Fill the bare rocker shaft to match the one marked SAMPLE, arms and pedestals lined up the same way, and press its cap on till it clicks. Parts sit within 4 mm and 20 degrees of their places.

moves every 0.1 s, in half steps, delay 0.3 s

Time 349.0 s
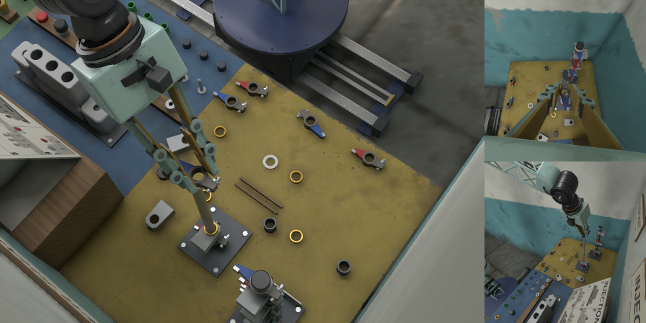C566 R466713341533587463425501434030e468594476

R500548500
R501564501
R500584500
R500598500
R500606500
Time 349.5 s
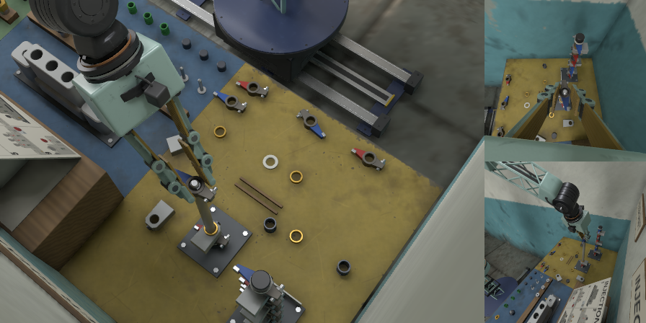C566 R465724341533586462425500434030e467598473

R500606500
R501604501
R499604501
R500596500
R500584500
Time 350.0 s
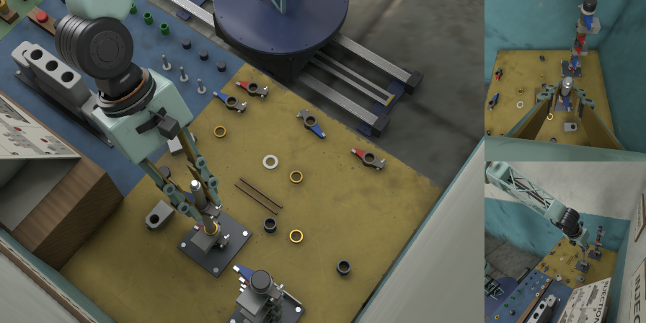C566 R465749340534586463425501433030e464612465

R500570500
R499552501
R499536501
R501522501500500500514
hold
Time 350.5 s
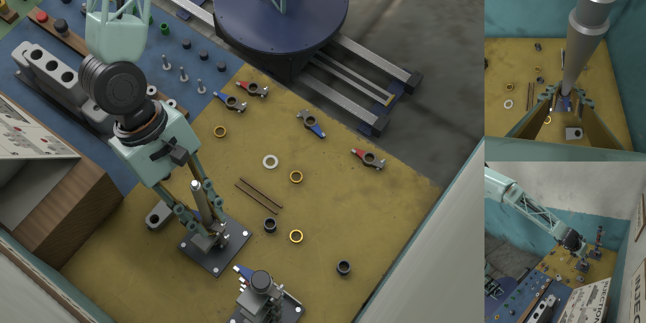C566 R466771340534586463425500434029e463624459

R500504500
hold
hold
hold
hold
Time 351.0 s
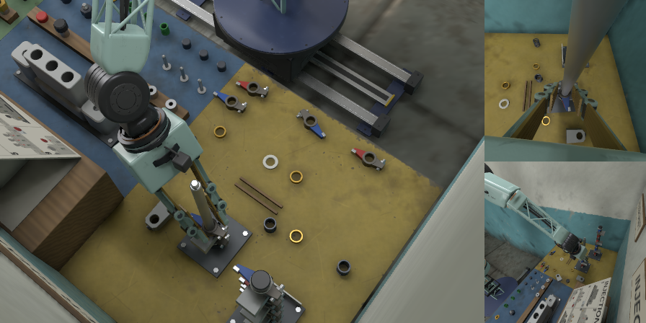C566 R466776341534586463425500434044e463626458

hold
R490490510
R478480523
R461462545
R455456560
R485460568
R531478567503500500500
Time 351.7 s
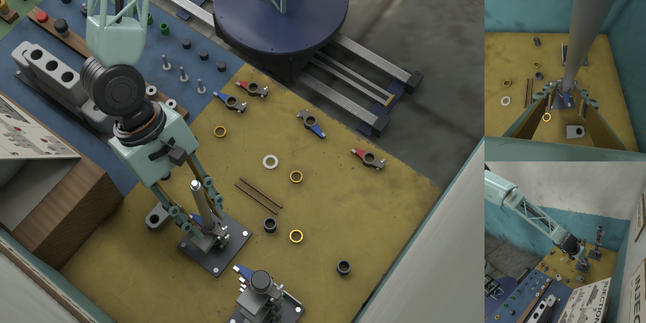C566 R462772345533586462425500434044e460621462

R574502553504502501500
R596514538504502501500
R608522524503502500500
R611524516503502500500
R611522505503502500500
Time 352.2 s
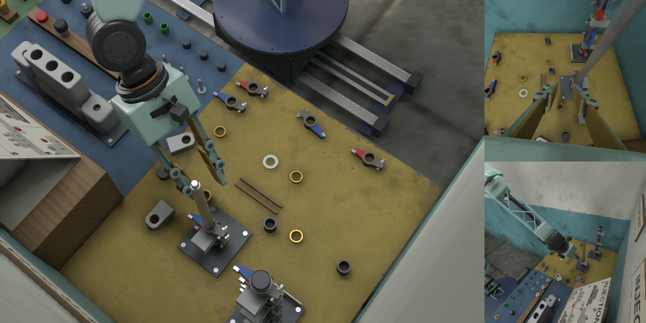C566 R470768359532586461424499435044e465607468

R609520492503502500500
R605520478501502499500
R602520464501502499500
R594518449500502500500
R588514437500504500500
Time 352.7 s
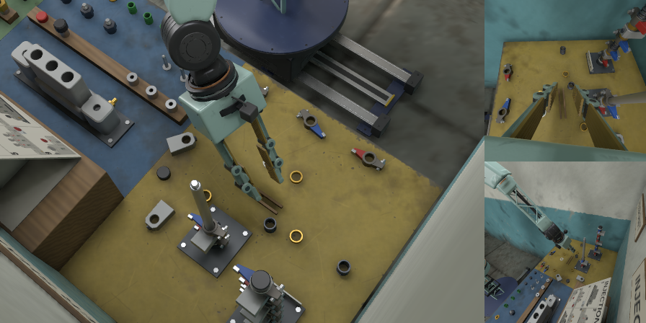C566 R498773359531587461422500438044e483607464

R579510426
R572510417499504499500
R563510409496504499500
R559512407496504499500
R548524416
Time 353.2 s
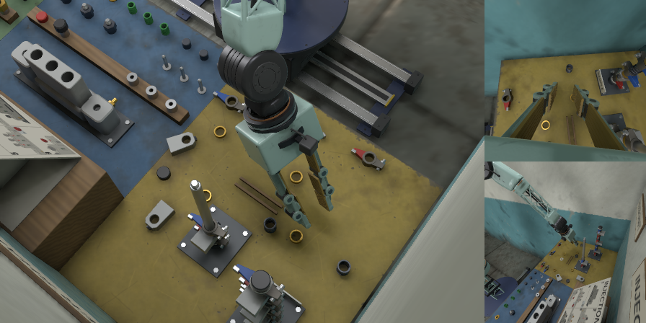C566 R520777343530587462420501439044e498618456

R540536431
R524536457
R512530478
R503516494493502499500
hold
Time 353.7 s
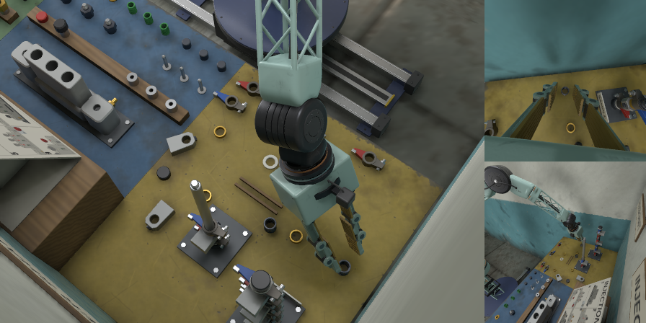C566 R531784325529588462420501441044e506635449

hold
R499498499
hold
hold
R500506500
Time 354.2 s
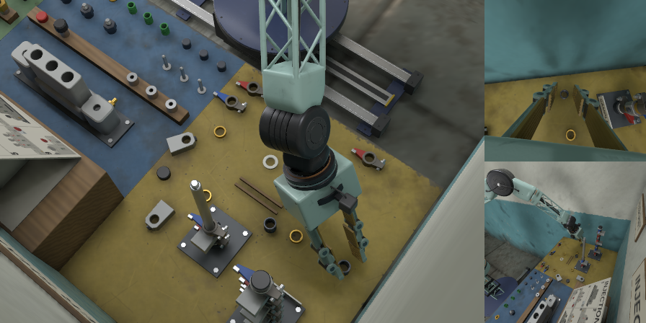C566 R531786324529587459419500441044e506636448

R500514500
R500530500
R499542499
R499546499
R500540500
R500524500
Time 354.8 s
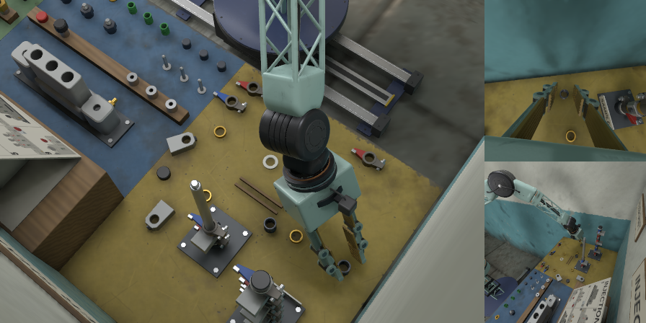C566 R531790324529587459419500441044e506640447

R500516500
R500510500
hold
hold
R500498500501500499477
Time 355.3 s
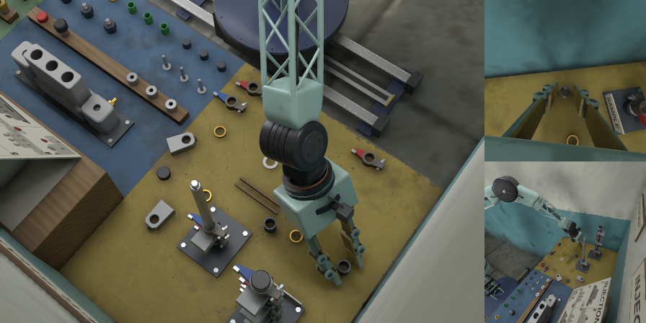C566 R531798324529586459419500441044e506645445

R500500500
R500500500500500500500
R500500500
hold
hold
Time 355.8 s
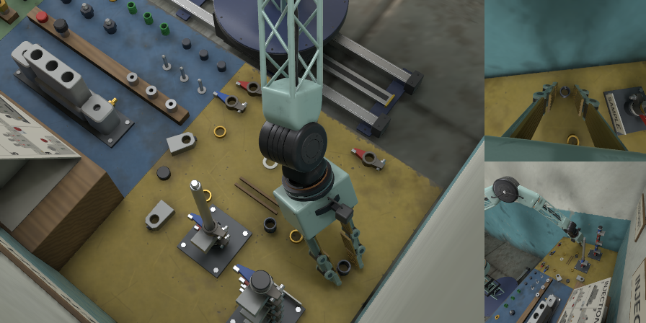C566 R531798324530587460419501441029e506645445

hold
R500500500500500500493
R500500500500500500504
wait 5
R500480500
R499458501
R490424505
R478404506
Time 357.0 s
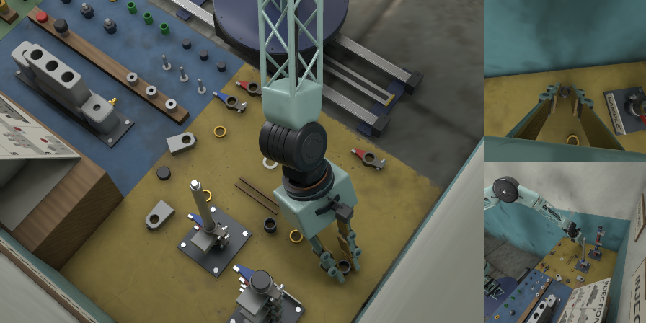C566 R531797324530586459419500441026e506644446

R458392510
R443394515
R433402517
R430404517
R430404517
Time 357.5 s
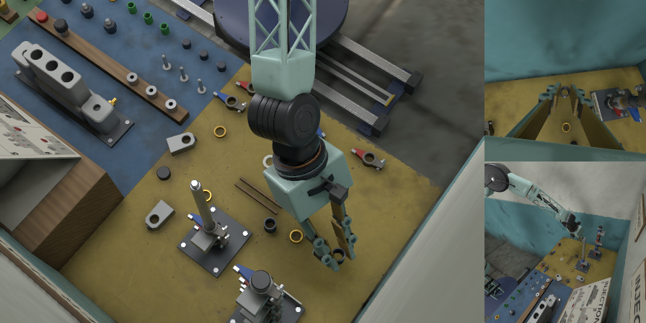C566 R524774326529586458419499442026e501626452

R428404518
R430404519
R428404518
R430404517
R428404518
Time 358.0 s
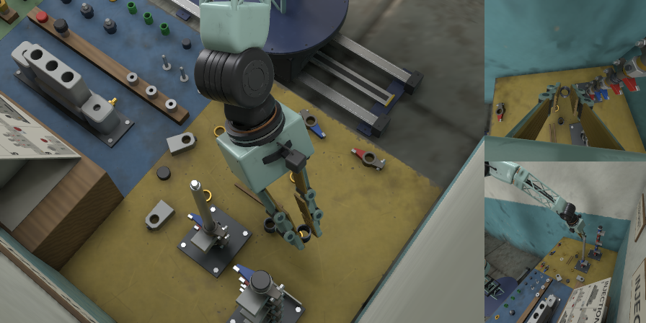C566 R506749330530586458419500441026e491609462

R428402518
R427404517
R426408518
R421416520
R414438521
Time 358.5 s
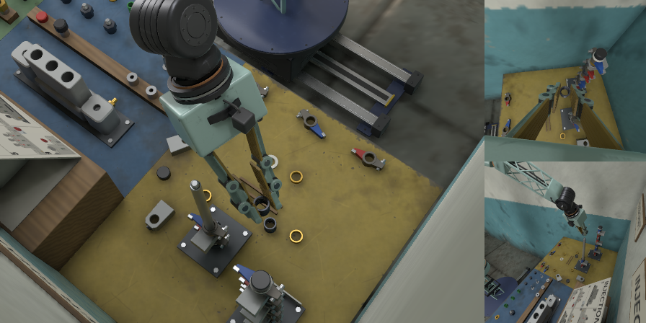C566 R489724335530586459419500441026e482595472

R412462522
R428488515
R454502512
R477504504
R493502502
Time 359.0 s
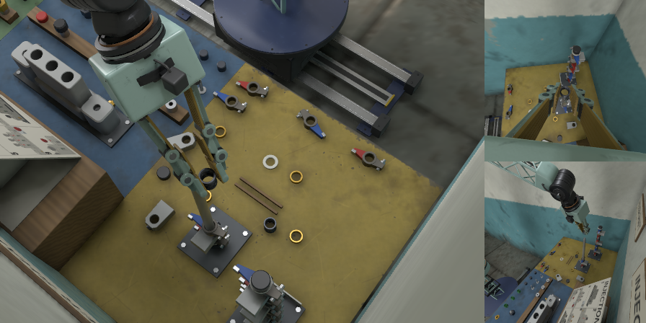C566 R468710340530586459419500441026e471590478

hold
hold
R500508500
R500518500
R500528500
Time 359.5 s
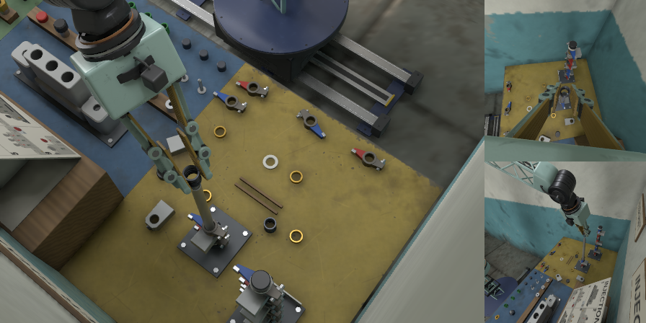C566 R466711340530586459419500441026e470590479

R500530500
R500530500
R501532501
R501544501
R500558500
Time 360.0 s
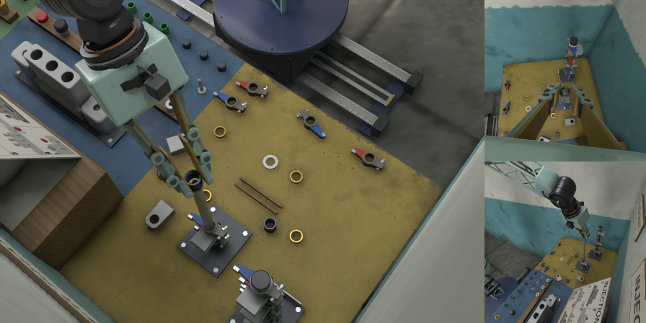C566 R466718340530586460419500441026e469593477

R500578500
R500592500
R500598500
R500602500499502501500
R500600500
